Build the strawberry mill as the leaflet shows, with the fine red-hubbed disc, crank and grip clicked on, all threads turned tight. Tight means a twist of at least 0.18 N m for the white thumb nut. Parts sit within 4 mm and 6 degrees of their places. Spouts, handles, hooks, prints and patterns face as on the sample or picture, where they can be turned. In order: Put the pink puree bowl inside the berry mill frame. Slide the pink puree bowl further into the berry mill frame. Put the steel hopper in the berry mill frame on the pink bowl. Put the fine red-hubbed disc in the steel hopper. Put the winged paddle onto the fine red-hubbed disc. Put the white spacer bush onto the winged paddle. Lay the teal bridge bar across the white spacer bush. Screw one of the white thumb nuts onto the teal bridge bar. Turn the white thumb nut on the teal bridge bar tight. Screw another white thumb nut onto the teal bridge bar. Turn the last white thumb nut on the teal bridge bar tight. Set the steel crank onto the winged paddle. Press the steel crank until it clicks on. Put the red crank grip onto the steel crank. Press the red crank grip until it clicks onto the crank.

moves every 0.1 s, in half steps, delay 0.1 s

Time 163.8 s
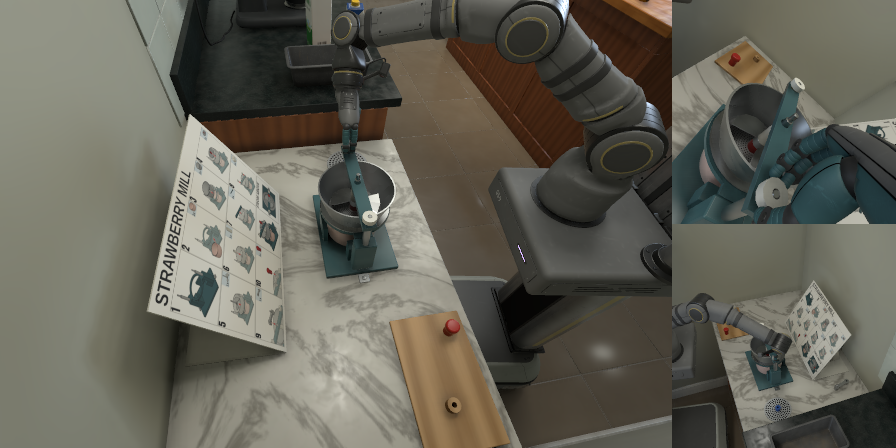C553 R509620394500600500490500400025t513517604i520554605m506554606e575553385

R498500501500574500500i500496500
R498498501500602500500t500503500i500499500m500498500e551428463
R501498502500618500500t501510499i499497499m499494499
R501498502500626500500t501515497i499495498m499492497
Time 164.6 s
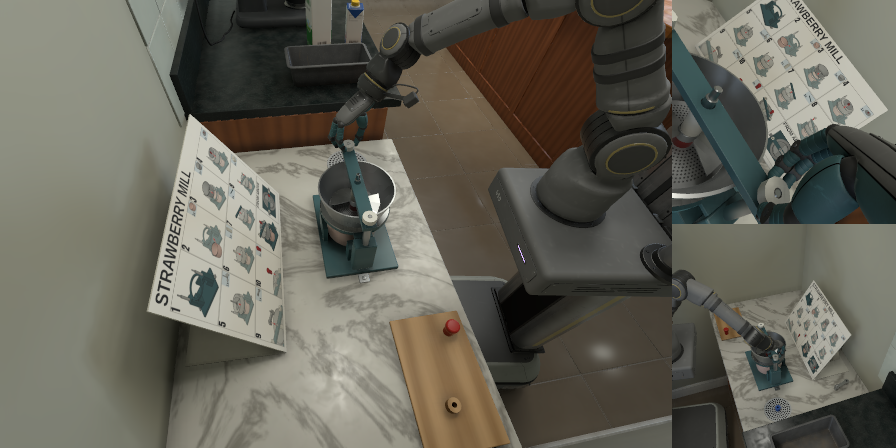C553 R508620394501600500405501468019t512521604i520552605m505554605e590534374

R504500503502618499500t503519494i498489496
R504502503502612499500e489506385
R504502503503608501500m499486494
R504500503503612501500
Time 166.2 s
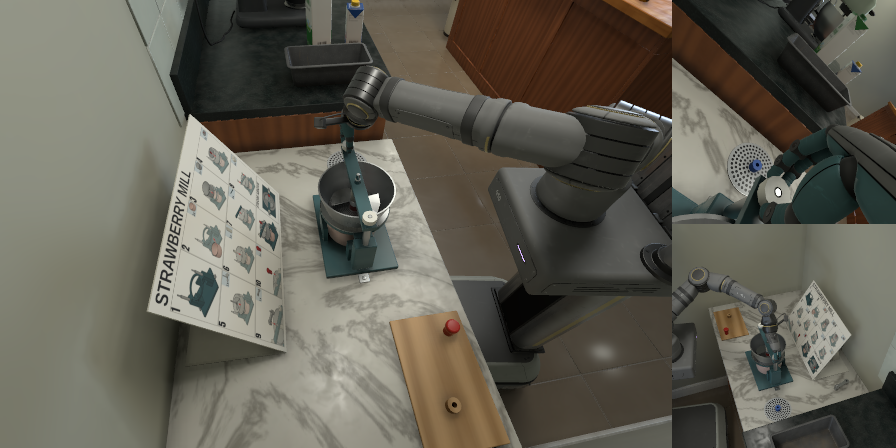C553 R508620395499600500501500600019t510522604i521552605m506556606e577564326

R506498499500576496500
R508498498501548497500t508519494
R508498498501520497500
hold
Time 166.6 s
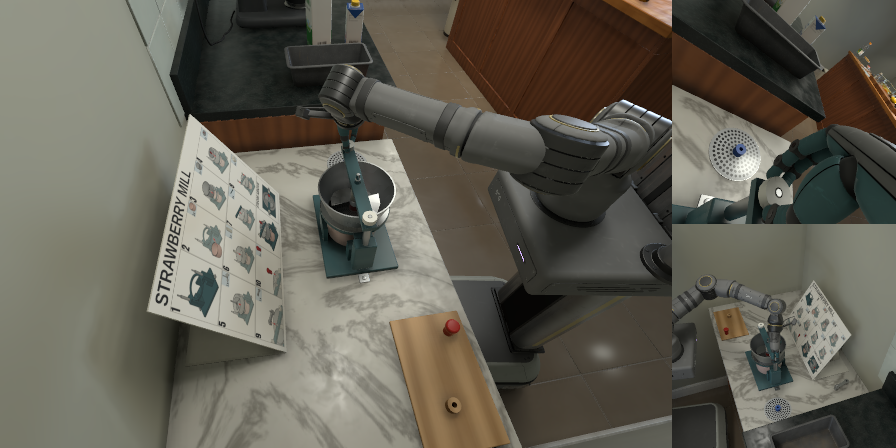C553 R508620395499600500533500594018t508523603i521551605m506555605e571570330

Rt511519494m499485493
hold
R507498496498524496500
R507498496498564496500t512520494
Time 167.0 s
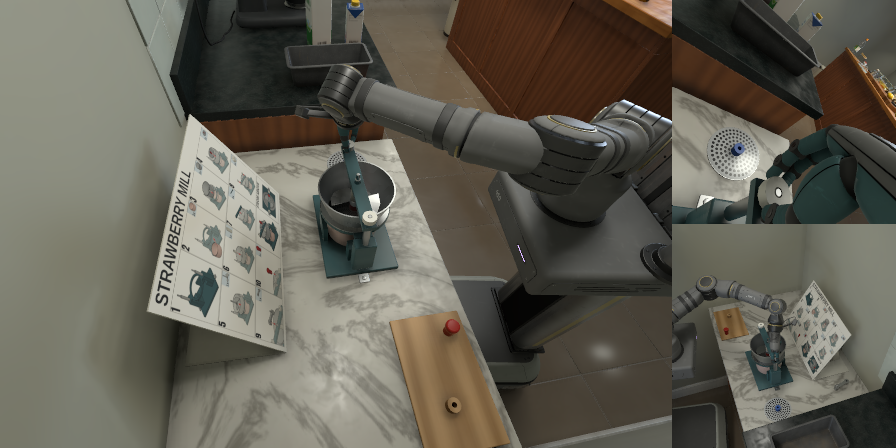C553 R508620395499600500535500594018t508522604i522551605m506555605e571570330

R507498496498580496500
R507496496500560496500
R507496496501532497500t513520493i496489495
hold
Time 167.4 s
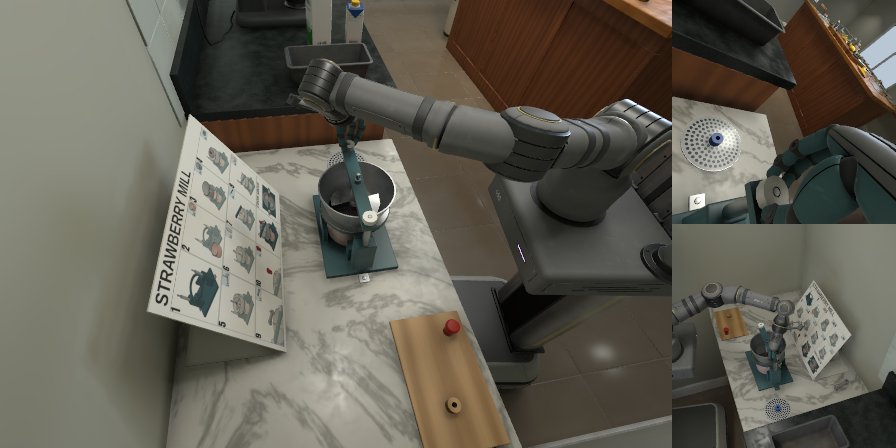C553 R509620395500600500566500575018t508522604i521552605m506554605e565574340

R504498498499504498500t514520493m498488494
hold
Rt512516495i498491497m499491496
Rt504505499i499497499m501497499
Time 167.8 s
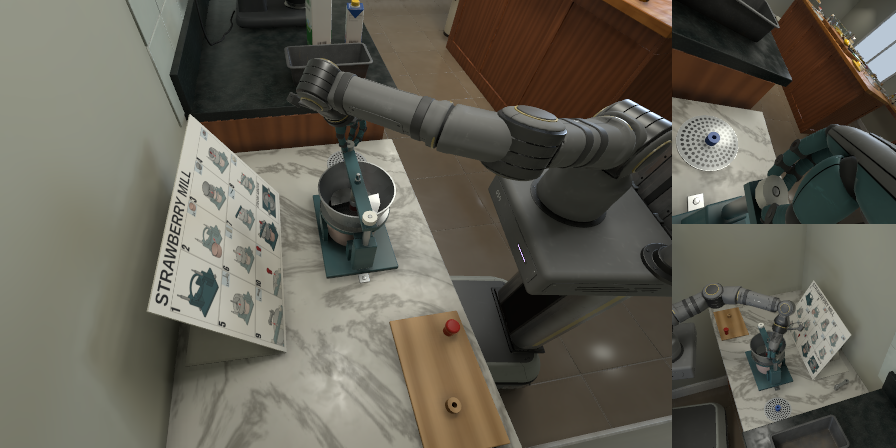C553 R509620395500600500567500574018t508522604i521552605m505553604e565574340

Rt500499500i500501500m501501501
Rt500499500i500501500m501502500
Rt500498500i500501500m500502500
Rt500498500i500502500m500503500
Rt501495500i500506500m500506500
Rt503494500i500510500m500508500
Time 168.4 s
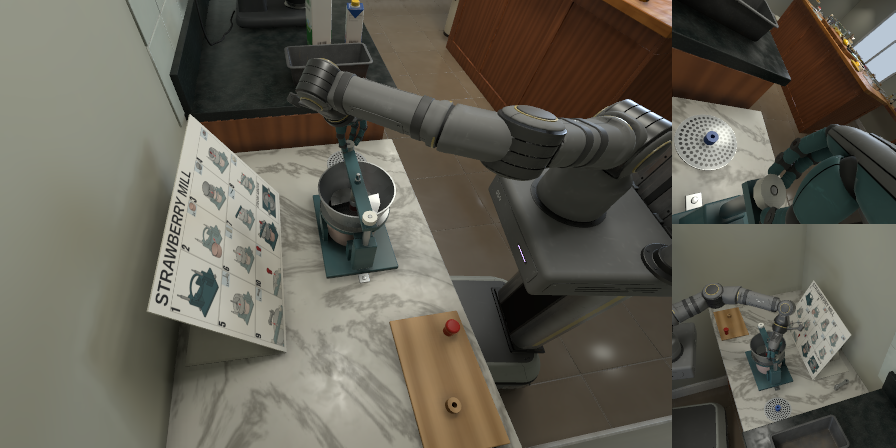C553 R509620395500600500567500574023t508520604i521555605m506556605e565574341

Rt504496501i499508500
Ri499504500
hold
Rt501500500
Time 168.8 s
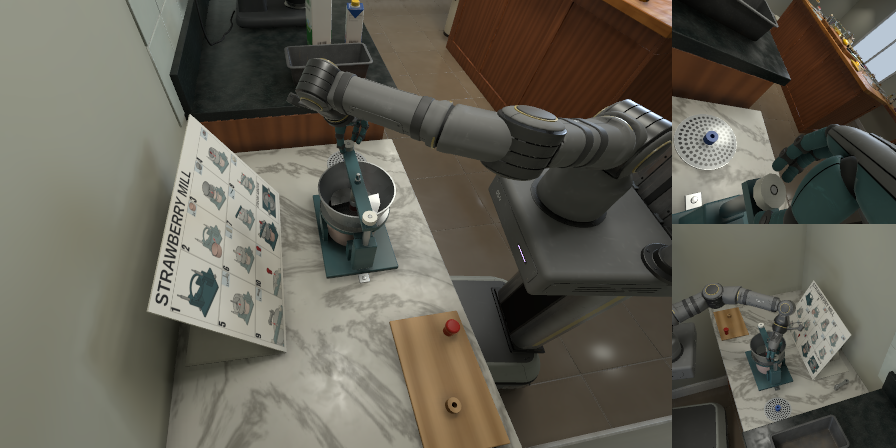C553 R509620395500600500567500574037t512514605i520564605m506564605e565574341

Rt501500500
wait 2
R498500501
R496500502500496500500t500502500i500498500m500499500
R496500502500474500500t501506499i499498500m500498500
R496498502501444502500t500501500m500499500
R498498501501410502500e548468418
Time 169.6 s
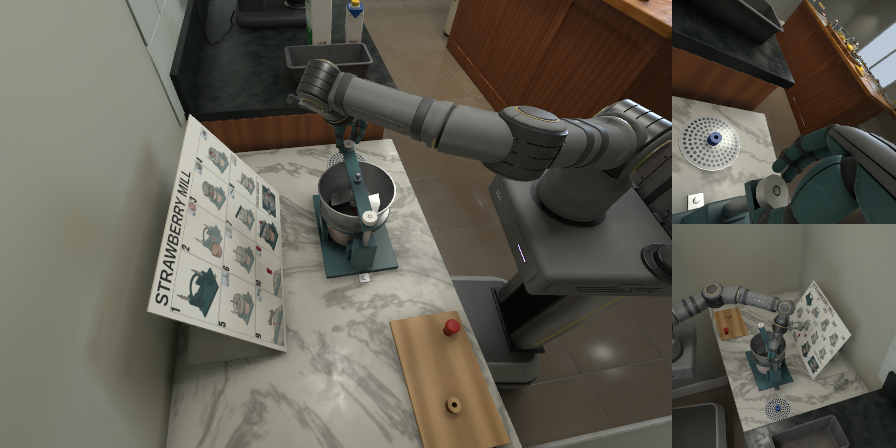C553 R509620395500600500562500579033t513517604i520563605m506563605e565574340

R500498500500386500500
R501498502500370500500
R501498502500364500500
R501500502503362501500
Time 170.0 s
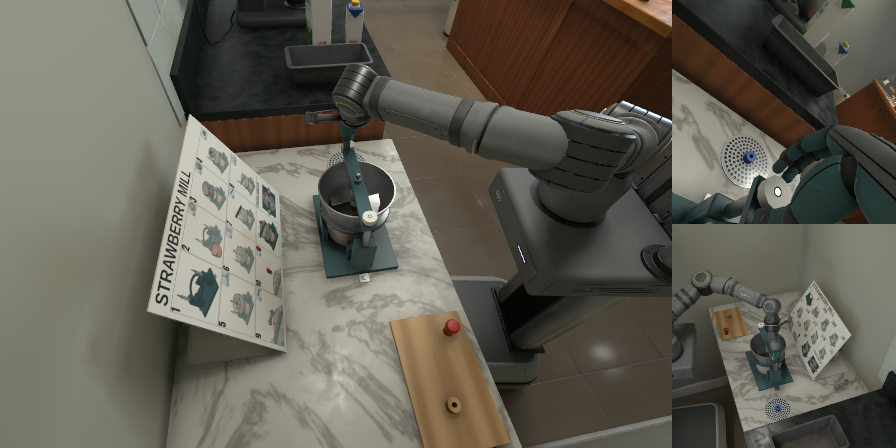C553 R508620395500600498492502600034t512516604i519562605m506563605e578562326

R501502502503364501500
R501504502503370501500
R500502500501376502500
R499496498501384502500e552404668
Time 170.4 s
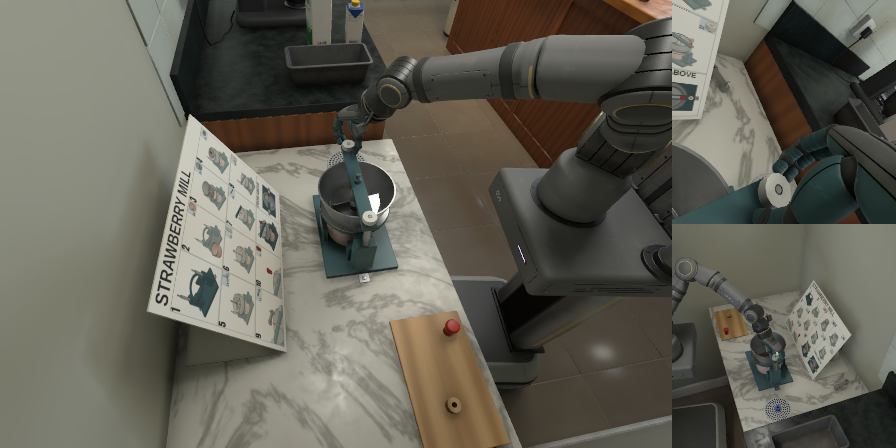C553 R509621395501600499431502573034t512516604i519562605m506563605e586544334

R497490499502388504500
R496486502502392504500e529468631
R495486503500400504500e513490603
R494488501500412504500
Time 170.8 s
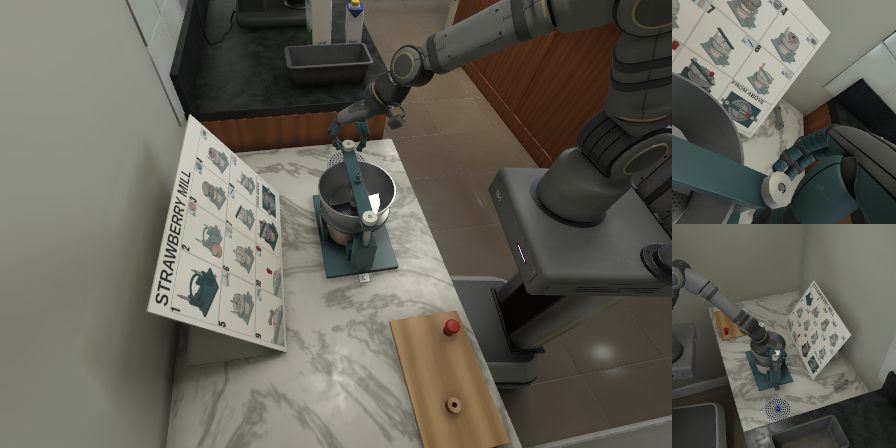C553 R509621395502600500402502518034t512516604i519562605m506563605e593531361

R496494502499438503500
hold
R498500501498488501500
hold
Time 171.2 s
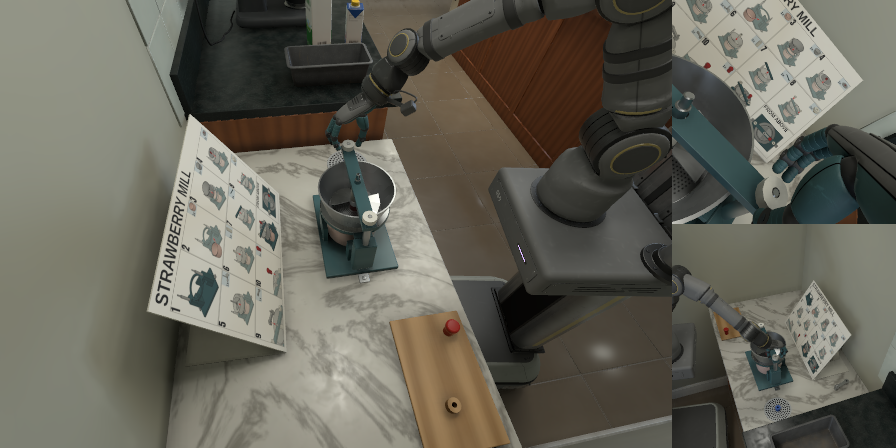C553 R508620395500600500401500484034t512516604i519562605m506563605e593532370

hold
hold
Rt500505500i501496500m500496500
hold
Rt500505500i500496500m500496500
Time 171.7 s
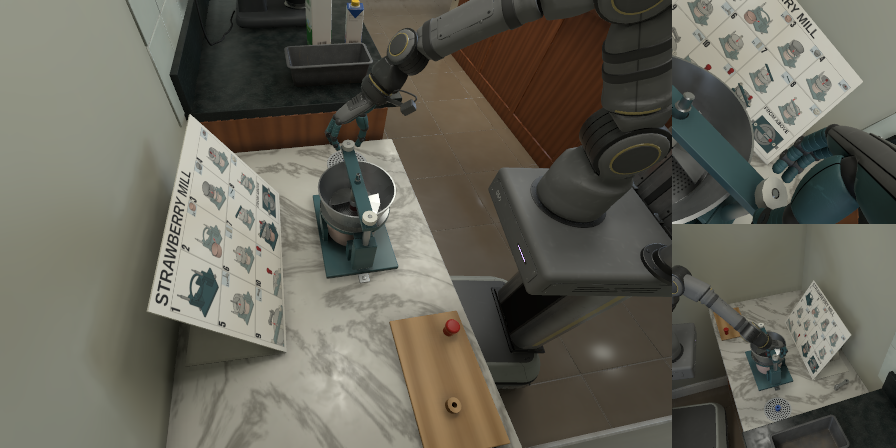C553 R508620395500600500401500484033t512517605i520561605m506562605e592532370

Rt500499500i500496500m500496500
Ri500496500m500496500
Ri500496500m500496500
Ri500496500m500496500
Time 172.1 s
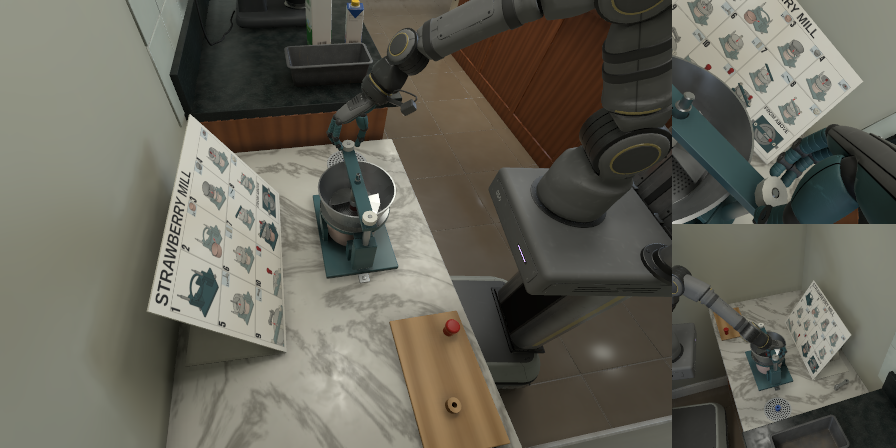C553 R508620395500600500401500484026t512517605i520556605m506557605e592532370

Ri500496500m500496500
Ri500495500m500495500
Rt501506499i499498499m500499499
Rt501515497i499495498m499495498
Rt502524493i498491496m499491495
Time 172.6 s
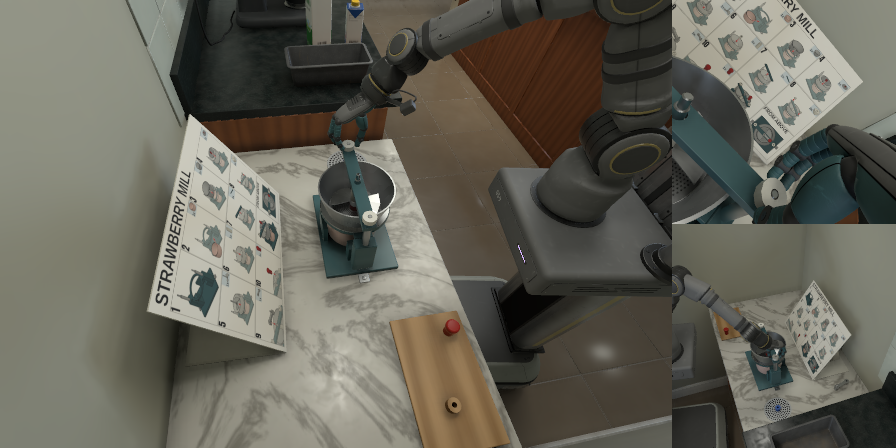C553 R508620395500600500401500484022t513518605i520552605m506553605e592532370

R501500502t502525492i498489496m499489495
Rt501521494
Rt500516496i499491498m500492497
hold
R501500502500510500500
R501500502500532500500t500519494i498490496m499490496
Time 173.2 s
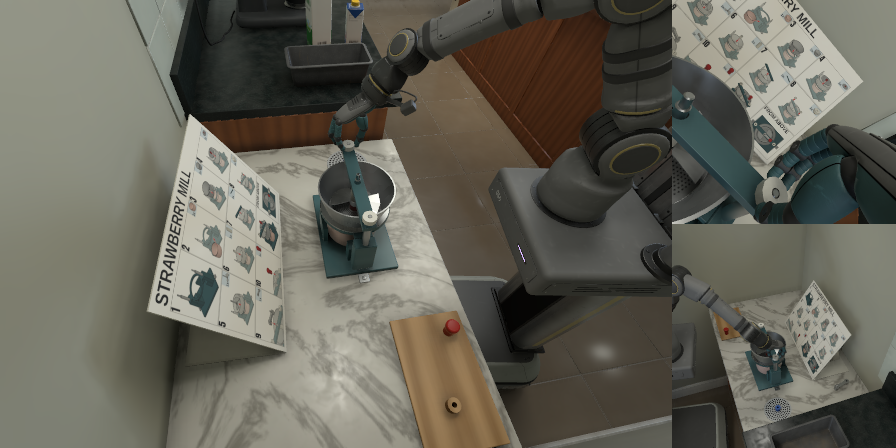C553 R508620395500600500401500485020t513520604i521552606m506553605e592532370

R501500502500556500500t500522494i498489496m499489496
R501502502501580497500t500517496i498492497m499491497
R502502504500590500500t503518495i498491497m500490496
R500502504500586500500t506520494i498490496m499487494
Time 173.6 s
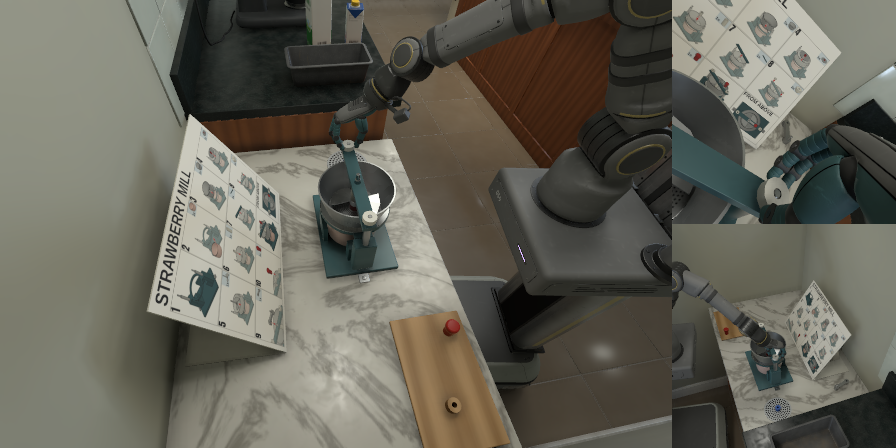C553 R508620394501600500403501523018t507522604i520550605m506555606e593531362

R501500506501568502500t509522493i498490496m499485493
Rt511522493
R504498507503520501500t514522493i498493497m498484493
Rt515522493
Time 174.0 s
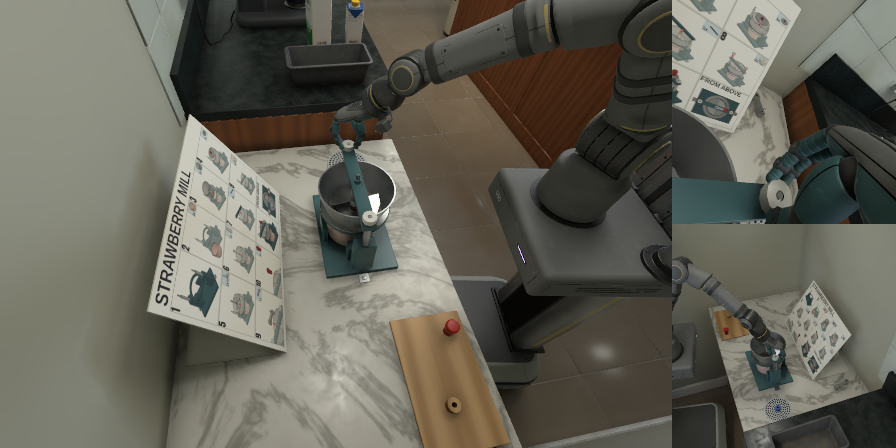C553 R508620394500600500413500549016t504522603i520548604m507555605e591533352

hold
Rt517522493
Rt514518495i498495498m498486494
Rt505507499i499498499m499495498
Rt499500500i500501500m501500500
Rt499499500i500501500m500501500
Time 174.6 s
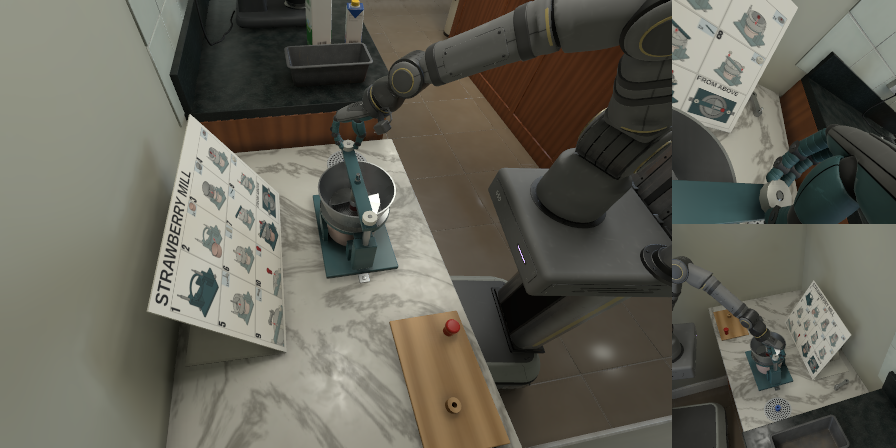C553 R508620394499600500414499550018t504522603i521549604m506556606e591534350

Rt500498500i500501500m500501500
Rt501498500i500502500m500501500
Rt501495500i500506500m500504499
Rt505493500i501514500m499508499
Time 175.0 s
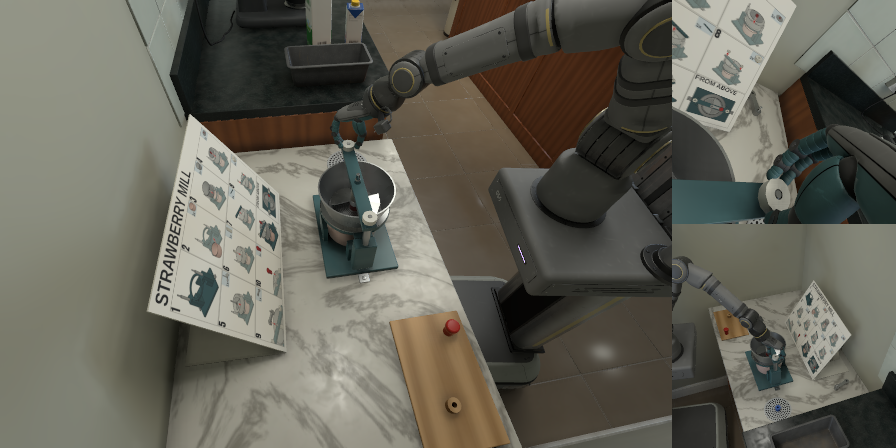C553 R508620394499600500414499551023t504520603i521552605m507559606e591534350

Rt506495501i498515500m499506500
Rt506497501i498510500m499503500
Rt505499501i499502501
hold
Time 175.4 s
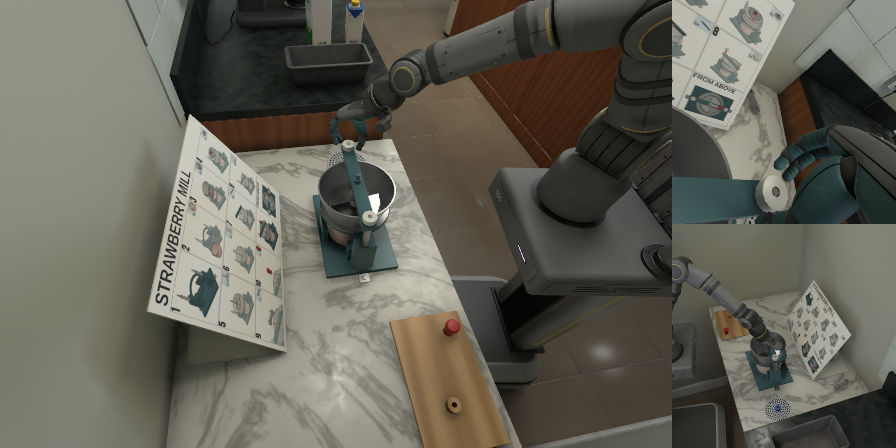C553 R508620395500600500414500551039t511513604i520566605m505565605e591534350

hold
Ri500499500
R498500501500502500500
hold
R498498501500500500500
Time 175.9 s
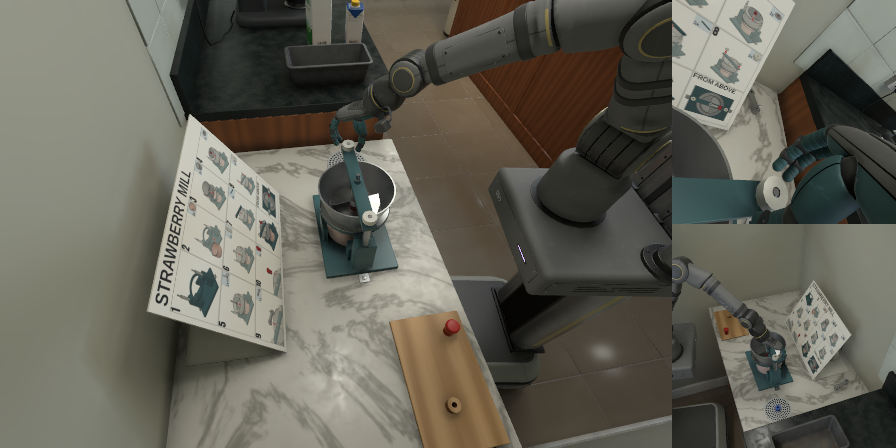C553 R508620395500600500414500552038t512513605i520564606m505565605e591534350

R501490502
R501480502
R501466502
R500456500
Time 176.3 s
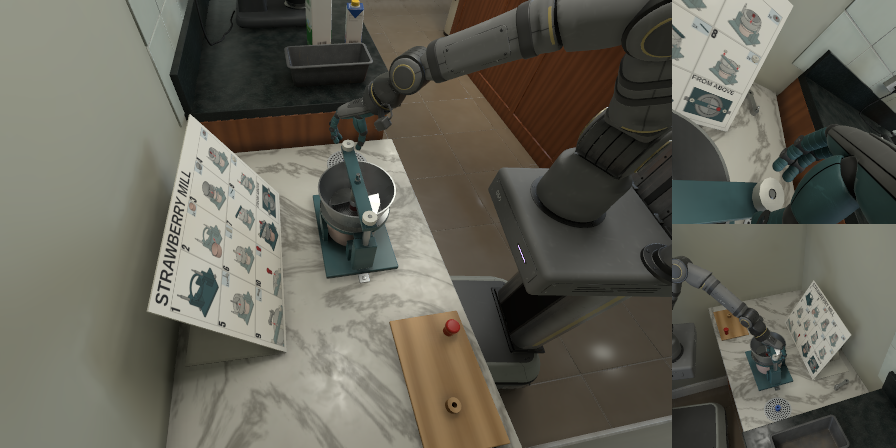C553 R508618395500600500414500551038t512513605i520564605m505565605e592534349

R500456500
R500462500
R499474503
hold
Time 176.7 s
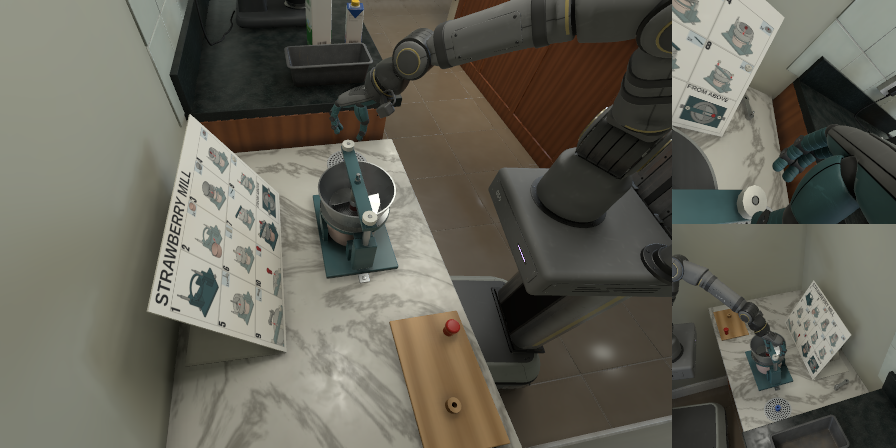C553 R508610395500600500414499551038t512513605i520564605m505565605e595532349

hold
hold
hold
B503499500
R500500500 B512497500
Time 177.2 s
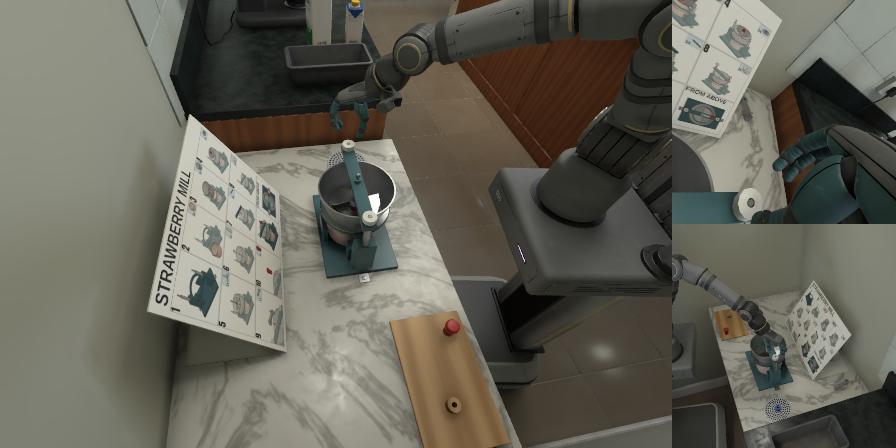C553 R508610395500600500414499551038t512513605i520564605m505565605e595532349

B526493500
B540489501
R493504504499500498500 B550486501
B556484501
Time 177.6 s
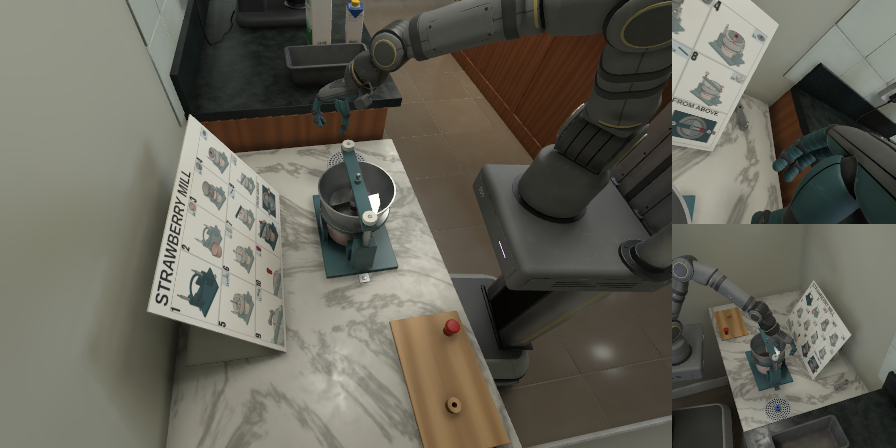C553 R493610399500600500414500551038t512513605i520564605m505565605e579532353

B558484500
B555485500
B549486501
B539489501
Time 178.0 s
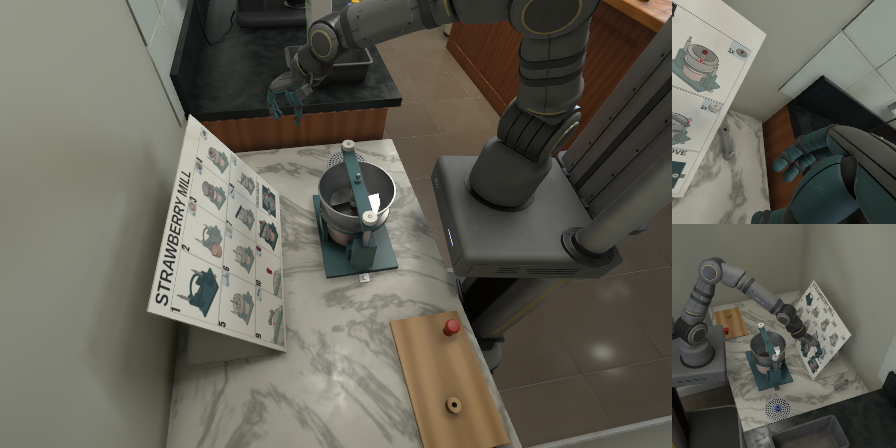C553 R469610405500600500414500551038t512513605i520564605m505565605e556532360

B526493500
B511497500
hold
hold
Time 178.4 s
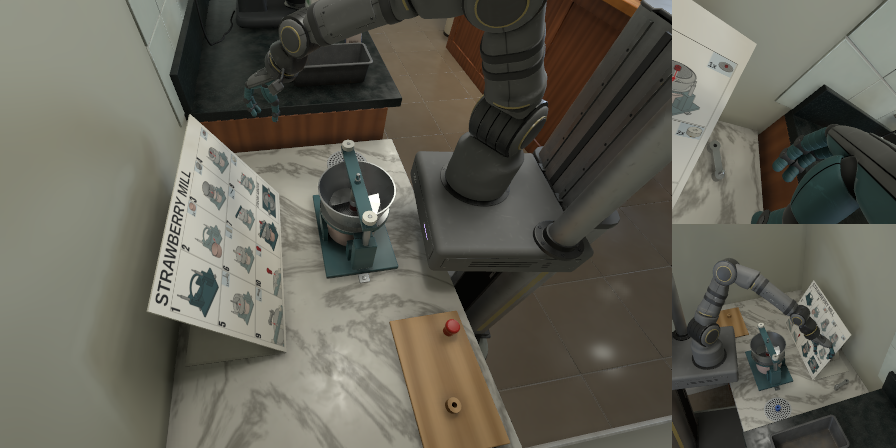C553 R462610407500600500414500551038t512513605i520564605m505565605e549532362

hold
hold
hold
hold
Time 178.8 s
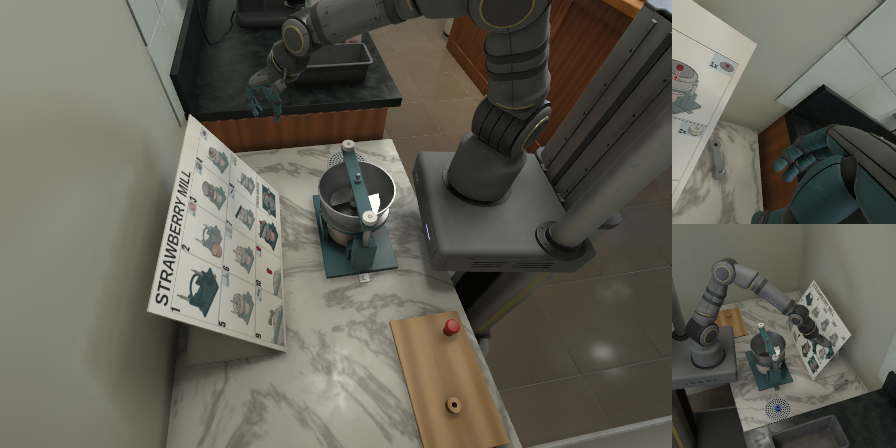C553 R463610407500600500414500551038t512513605i520564605m505565605e550532361

R497506504497504499500t500501500
R492512506494508501500i500499500m500499500
R484524512489514501500
R478536518483522502500
R470550524477530503500t501506499i499497499m500498499
